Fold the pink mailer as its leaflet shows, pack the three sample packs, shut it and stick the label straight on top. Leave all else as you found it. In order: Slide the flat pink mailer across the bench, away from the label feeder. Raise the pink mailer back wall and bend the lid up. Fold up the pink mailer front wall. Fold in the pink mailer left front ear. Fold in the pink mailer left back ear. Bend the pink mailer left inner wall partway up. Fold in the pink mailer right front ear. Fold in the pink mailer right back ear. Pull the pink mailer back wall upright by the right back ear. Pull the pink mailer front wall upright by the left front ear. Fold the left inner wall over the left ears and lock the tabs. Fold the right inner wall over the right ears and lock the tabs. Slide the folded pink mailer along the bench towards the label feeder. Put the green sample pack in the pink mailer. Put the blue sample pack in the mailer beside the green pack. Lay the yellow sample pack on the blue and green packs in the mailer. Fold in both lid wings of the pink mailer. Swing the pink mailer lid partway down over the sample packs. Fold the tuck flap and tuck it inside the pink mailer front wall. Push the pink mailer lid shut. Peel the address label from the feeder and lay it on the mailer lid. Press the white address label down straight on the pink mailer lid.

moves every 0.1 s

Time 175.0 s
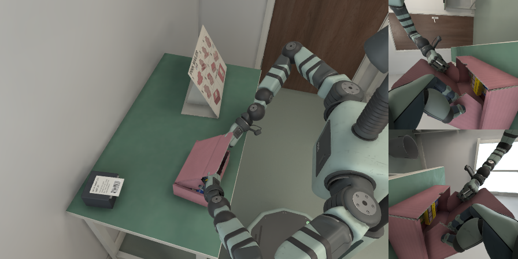C549 R526728426431572508469481407000t511521604i517532601m504532602r489539602e601666500 L509729385445572543455519413000t511479604i517468601m504469601r490461602e539660286

R508522497504500509500 L508521497504500510500
R506520497503500507500e499514500 L506519498503500508500t507475491e501520498
R504516498502499505500t508525491m501495497e501519498 L504515498502500505500
R503511498e502514499 L503510499501500502500
R502507499499500500500
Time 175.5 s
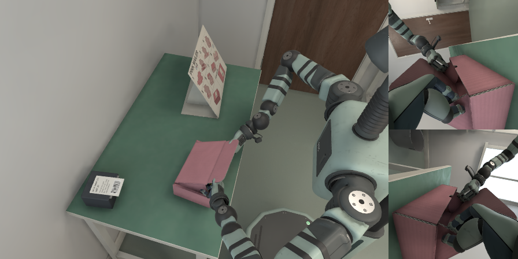C549 R528734425422562512472483406000t510521604i517532601m504532602r489538602e602676499 L511735384437562546453517413000t510479604i517469601m504469601r490461602e540669284

L502503500500501498500
hold
Rt510526491i498485490m501495496
R501500500500500500500 L501500500500500500500t509475491i498514490r500501500
hold
L501500500
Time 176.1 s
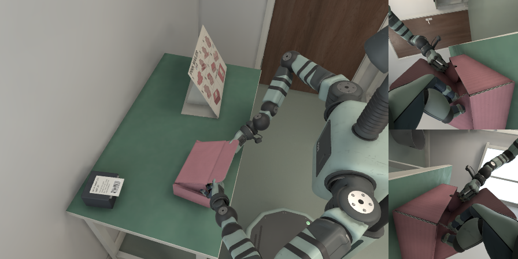C549 R528734425421560513472484405000t511521604i517531601m504532601r489538602e602677499 L510735384436561547453517413000t511479604i517469601m504469601r490462603e540669284

R501501499
R501499500500500500500 L501499500500500500500
hold
hold
Rt510526491i497485489
Rt510525492i498485490 Lt509476492
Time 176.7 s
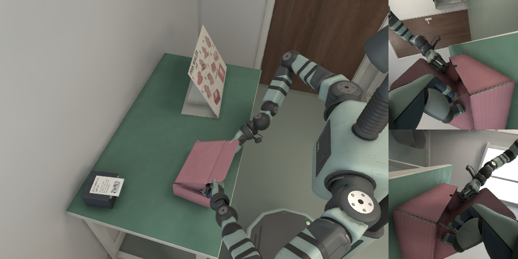C549 R528733426421560514472484405000t511521604i517531601m504532602r489538602e602677499 L510735384435560546453516413000t511479604i517469601m504468601r490462602e540669284

R501502499498500498500t505512497i499493495m500497498 L502502500500501498500t504488498i499507496m500502499
R502505498497499496500t499500500i500501500m500501500 L502504500500501496500t499500500i500499500m500499500
R501505498497499496500t500499500r500501500 L502504500t500501500r500499500
Ri500501501m500501500 L501503500499500497500m500499500
R500501500m500501500r500502500 Lt502500500i500499501m500499500r500498500
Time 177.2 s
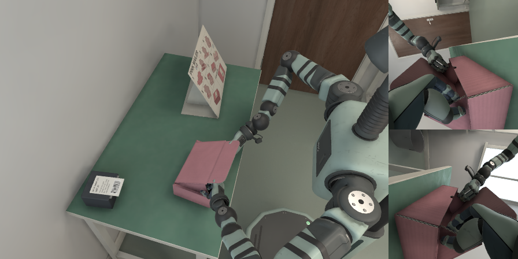C549 R528735425423563511472483406002t510518604i517533602m504533602r489539602e602676499 L511736384438563546453517413002t510482604i517467601m504467601r490462602e540669284

Rt501500499i500501501m500502500r500503500 L500499500500500500500m500498500r500497500
Rt502497499i500506501m499507501r500506500 Lt502503500i500494502m499493501r500494500
Rt502495500i501515503m499512502r500510500 L501499500t502505500i501487503m499488502r500489500
Rt502493501i501521504m499521504r500517500 Lt501503500i501483502m499485502r500486500
Rt501491501i501523502m500521503r500518500 Lt501500500i501484502m500488502r500490500
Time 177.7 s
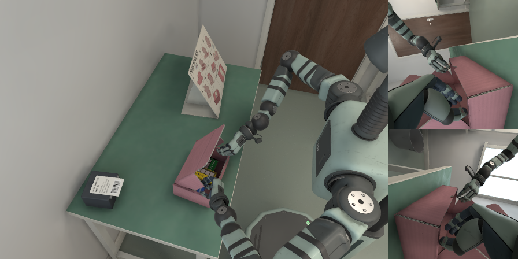C549 R528735425423563511472482406018t512515604i517545605m503545604r489550602e602676499 L511736384438563546453518413016t512485604i517458606m503456603r490451602e540669285

Rt502487500i500521500m500520501 Lt501498500i500488500m500489502r500494500
Rt502484499i500516499m500513500r500512500 Lt501497501i500493500
Rt502483499i500514499m500514500r500511500
Rt501487499i500512500m500513500r500513500
Rt499497500
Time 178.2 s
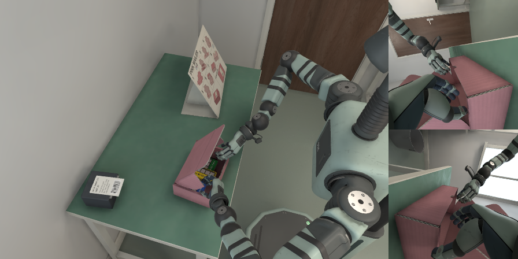C549 R528735425423563511472482406065t514494604i518571605m503571605r489571602e602676499 L511736384438563546453517413024t513483605i517446605m503446605r490445602e540669285

Rt499503501m500505500
R502498500t499506501 Lt500499499
R503496500 Lt500498499
R509492500t500504500 L504495497t500498500
R516487501t500503500 L508490493t500497500
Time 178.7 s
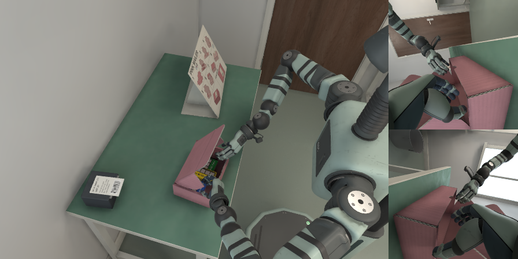C549 R529734425423563511472482406064t513499604i517575605m503575605r489576602e603676500 L511736384438563546453518413022t513481604i517446605m503445605r490445602e540668284

R523481505t500503500 L511485487t500497500
R527478511t500503500 L512483481t500497500
R521477524498501494500 L510482478500500499500t500497500
R509479539496502484500 L507483477499500498500
R493481546494504476500 L502484476498499493500
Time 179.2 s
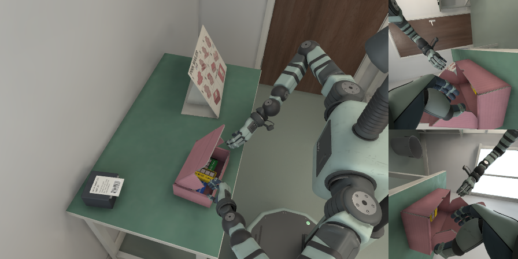C549 R539723434430570510470483406061t513502604i517575605m503575605r489576602e621666505 L516727374439564546453518413018t513477604i517446605m503445605r490445602e550664273

R473482541495504471500 L496486476495497484500
R453483530496503472500e453469490 L493487479492495476500
R437485520497503476500e432472479 L492486485490495472500
R433492508498503481500e428479471 L496483493490496471500
R438499495499502488500e433488466 L502478500490498472500
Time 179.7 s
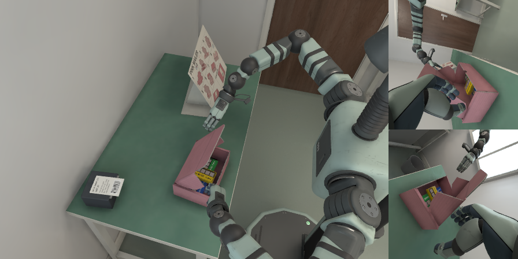C549 R516717449468594507459493409061t513502604i517575605m503575605r489576602e599652497 L514721365468589532468522408018t513476604i517446605m503445605r490445602e553656272

R447508484501501494500e442500465 L507475504490499473500
R453514475502501497500 L511472508491499474500
R458517471 L513471510491498474500e484483522
R467516472501500499500 L513472511491498475500
R478513479 L513474513491499476500
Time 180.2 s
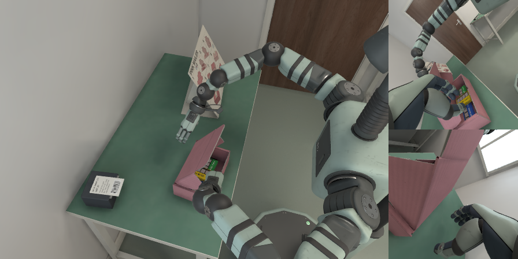C549 R491724437476597509457498410061t513502604i517575605m503575605r489576602e573654478 L520707368513598516480518404018t513476604i517446605m503445605r490445602e545646282

R491506490 L513476517492499478500
L514477524493499479500
R502499501 L516477534492499480500
L516478542492498480500
L516479548492498481500
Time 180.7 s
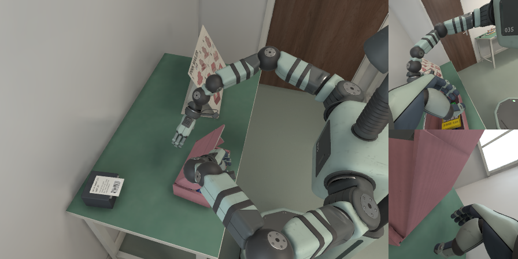C549 R489726434476597509457498410061t513502604i517575605m503575605r489576602e570656475 L528694382549587503488510401018t513476604i517446605m503445605r490445602e537641298

L515480549493498482500
L515481548494498484500
L514484543495498486500
L512488535496499490500
L508492524498499493500
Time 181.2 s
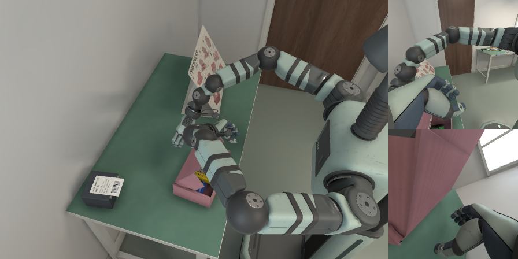C549 R489726434476597509457498410061t513502604i517575605m503575605r489576602e570656475 L535685406571571495492502400018t513476604i517446605m503445605r490445602e530643319

L504497511
hold
hold
hold
R504506499 L499500500499500499500t499498500i500503500m500502500r500503500
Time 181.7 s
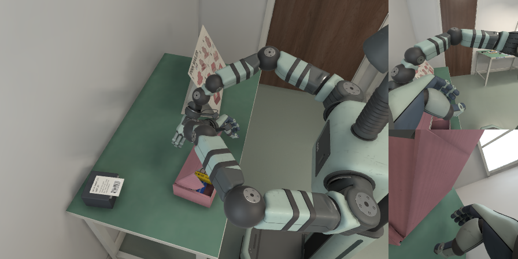C549 R489726434476597509457498410061t513502604i517575605m503575605r489576602e570656475 L536684409573569496493502400018t513476604i517446605m503445605r490445602e529644321

R506514499 L496501502499500498500t499496500i500505500m500504500r500505500
R507522499 L494502502499500497500t500496500m500504500r500505500
R508523499 L493503502499500497500t500495500i500505500m500505500r500505500
R509522498 L495503501499500498500t500496500i500505500m500505500r500505500
R509518497 L497504501499500499500t500496500i500505500m500505500r500505500
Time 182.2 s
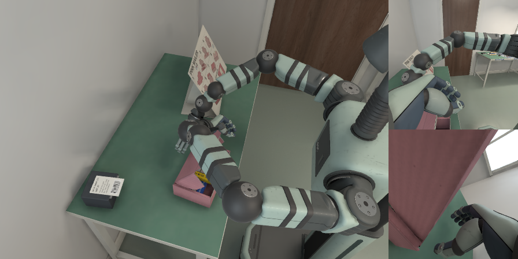C549 R492736434476597509457498410061t513502604i517575605m503575605r489576602e571660477 L533686410576565494493500400006t513471604i517452606m503451605r490452602e528645325

R508515496501500500500 L500507500t500496500i500506500m500505500r500505500
R507511497 L502510499t500496500m500505500r500504500
R506507497 L503512498t500495500m500504500
R504504498 L504513498m500501500
L506514498t501492497i500506498m500502499
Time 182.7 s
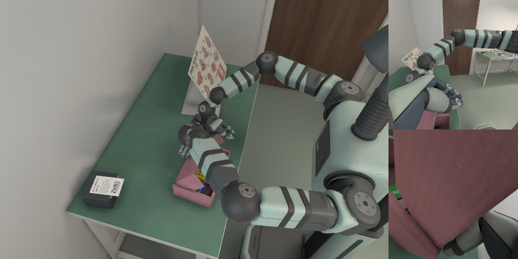C549 R494742432476597510457498410061t513503604i517575605m503575605r489576602e571663477 L533691410576565494492499400000t513466605i517457606m503458605r490458602e528647325

L507514497501500502500t502483492i499511495m500505497e497510496
L509516495501499503500t501490496i499507497m500504499
L510521495501499503500t501497499i500503499m500501500
L513527494501499504500
Ri502501500 L514533492501499506500t501498499i500503499
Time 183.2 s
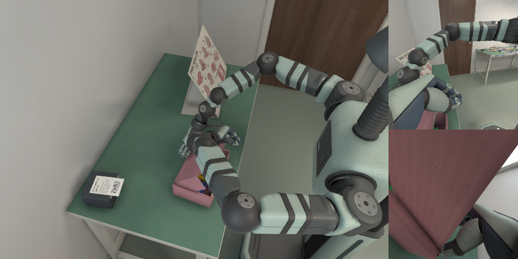C549 R494742433476596510457499410060t511503604i516575605m503575605r489576602e571663477 L540699407572569496492503400000t512464604i518457606m503459605r491461601e527651320

L510536494503499509500
Rt503500500 L504536497504498513500
Rt504500500i503500500 L498534499506498517500
Rt505500501 L497531500507498520500
Ri503500500 L497529501509498520500
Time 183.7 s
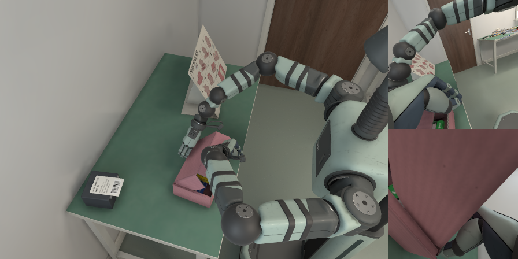C549 R494742433476597510457498410060t512503604i517576605m503575605r489576602e571663477 L542717406551586504491511401000t512465604i518457606m503459605r490459602e527654315

L496529501511498519500e500516490
Rt503501500 L494527502511498516500
Rt502500500i501499500 L492524503510498514500
R503501499t500505500i499496500m500498500 L491520504509499512500
Rt500511500i499493500m500497500 L490516504508499510500
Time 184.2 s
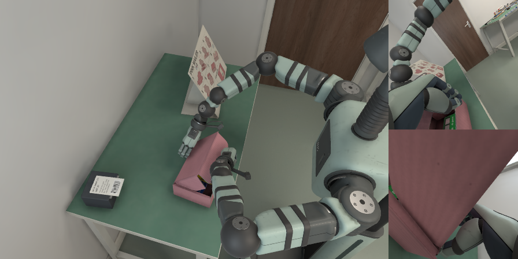C549 R494742433476597510457498410060t513503605i518575605m503575605r489576602e571663477 L538730408524594522488526404000t512465604i518457606m503459605r490458602e527662311

Rt500511500m500497500 L489515503507499508500
Rt501506500i500497500m500499500 L490516501505499506500
Rt501500500i501500500m500501500 L494513500
Rt500497500i501502500 L498508500501500501500
Rt500496500 L501505500
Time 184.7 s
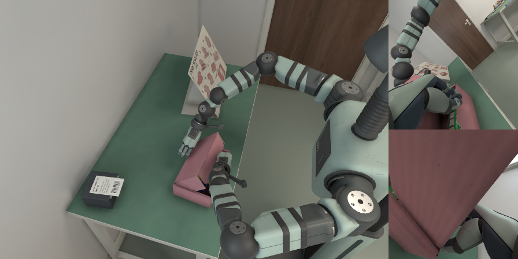C549 R494742432476597510457498410050t512510605i517572605m503574605r489576602e571663477 L533737409515594530486532406000t512465604i518457606m503459605r490458602e528667310

Rt501496500i501502500m500501500 L501503500t500497499
Rt501496500m500501500
Rt501496500i501502500
Rm500501500
hold
R502499499t501498500
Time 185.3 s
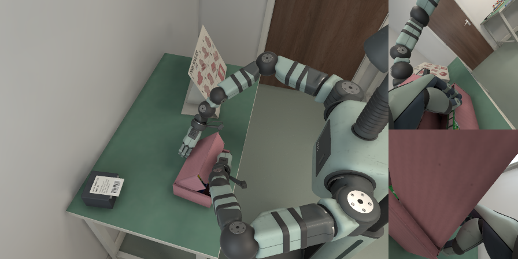C549 R494742433476597510457498410056t512506605i517574605m503575605r489576602e571663477 L534738409515594530486532406000t512465604i518457606m503459605r490458602e528667310

R500496500 L500501500
R498491500
R497483500e499495498
R498474500499500498500t500498500i500501500e500490499 L501501500
R504459497496500491500e500479497
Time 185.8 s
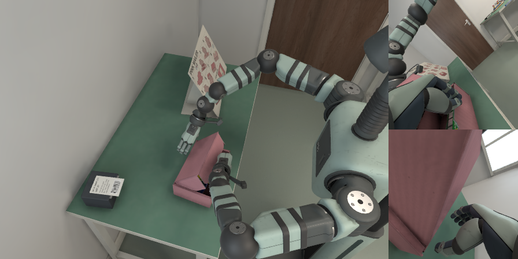C549 R494734433479597509457499410059t512504605i518575605m503575605r489576602e571660477 L534738409515594530486532406000t512465604i518457606m503459605r490458602e528668310

R511448492493500485500e497473491 L500501500
R517458487491500480500
R521478486491500477500 L501500499501499500500
R523494487492500480500 L501500499503499500500
R523501487494500486500 L500500499504499500500
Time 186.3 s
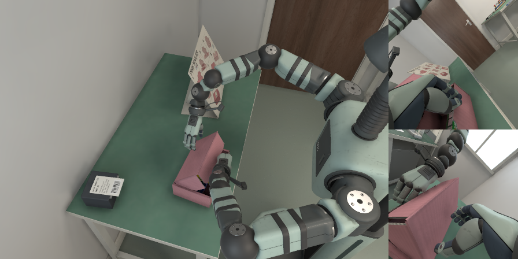C549 R504720426513599494457500410060t512503605i518575605m503575605r489576602e569652473 L533738409515593533487535407000t512465604i518457606m503459605r490458602e528668310

R522509489498500496500 L501500500503500503500
R521515492502500504500 L503500500503500507500
R519519493503500507500 L503500500505500512500
R516519495503500507500 L503501499507500516500e503508492
R512517496503499506500t502500499 L502501499508500520500
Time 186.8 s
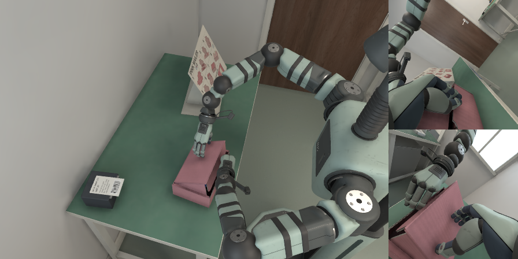C549 R512727422506600497457500410060t511503605i517576605m503575605r489576602e574654479 L534739409496591541479540411000t512465604i518457606m503459605r490459602e529670306

R509514497503499505500 L503501499508500521500
R506510498t503499500i502500501 L503499498507500516500
R504506499501500502500 L505496498505500510500
R503505499 L509493495e504504491
R504506499501500502500 L512491491
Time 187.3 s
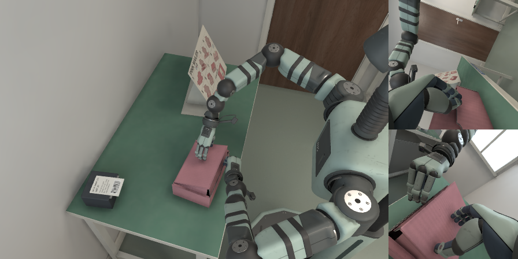C549 R514730422501600499457499410060t513503604i518576606m503575605r489576602e575656481 L536737408478585549471542414000t512465604i518457606m503459605r490458602e531674302

R505508499501500503500 L510489484499500499500
R505509498502499503500t501500500 L504487477498500497500
R505511498502499504500 L496486468497500493500
R504513499502500504500i501500499 L489485461496500490500
R503513500502500503500t499500500i501500499e500511502 L482483457496500489500
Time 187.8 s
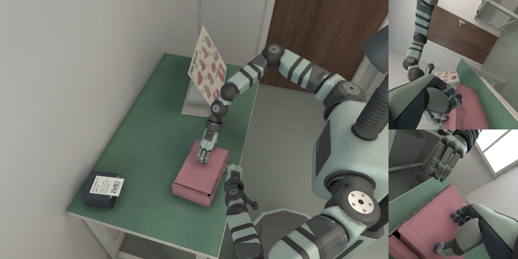C549 R515734421495600501457499410060t513503604i519576605m503575605r489576602e576658482 L535730392487588545475541412000t512465604i518457606m503459605r490458602e537667289

R502511500502500502500 L479484458496501490500
R502506500501500502500i500499500 L484489470497501493500
R501500501m500501500 L492495486
R501492501i499499500 L498498496
R501484502i499500500 L500499500
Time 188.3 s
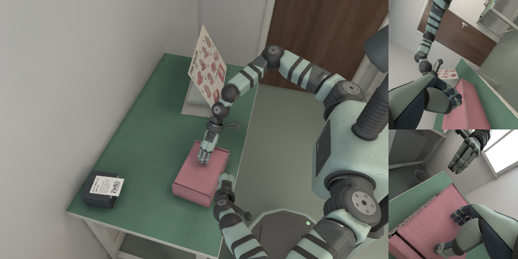C549 R515734421494600502457499410060t513503604i518575605m503576605r489576602e576659483 L529726381495591542478540411000t512465604i518457606m503459605r490458602e544662280

R505475506
R510471512
R512472515
R512478514
R507487508
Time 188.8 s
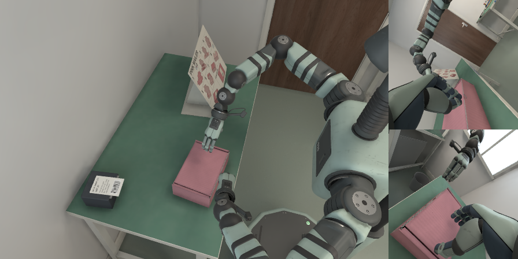C549 R520722427493600502457499410061t513503604i518575605m503576605r489576602e583652488 L529726381495591542478540411000t512465604i518457606m503459605r490458602e544662280

R503495503
hold
hold
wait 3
R501500501 L501499501
hold
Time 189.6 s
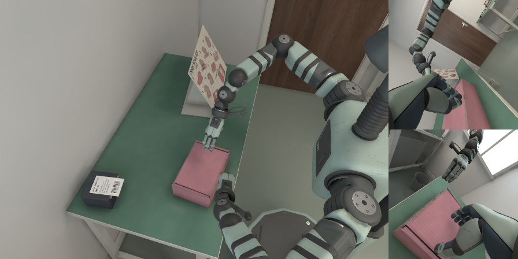C549 R520721427493600502457499410061t513503604i518575605m503576605r489576602e584651488 L529726382495591542478540411000t512465604i518457606m503459605r490458602e544662280

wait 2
Lt501499500i500501500
Lt500509502i501490502m500493502r500503498
Lt500524503i502471503m500480504r502511485
Lt500534502i502461500m501463503r503513467
Lt501535499i501462497m502463500r502506461
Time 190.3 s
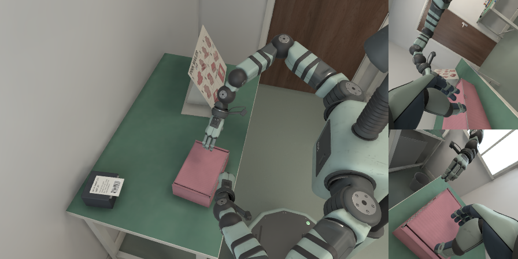C549 R520721427493600502457499410061t513503604i518575605m503576605r489576602e584651488 L529726382495591542478540411034t512484607i520434609m503440609r492469587e544662280

Lt501525497r500497469
Lt500515496m502487497r499495485
Lm501492498
Lt500504499r500499498
Rt500504500i500495500m500496500r500497500 L495500498501497500500t500494501i500503500m500501499
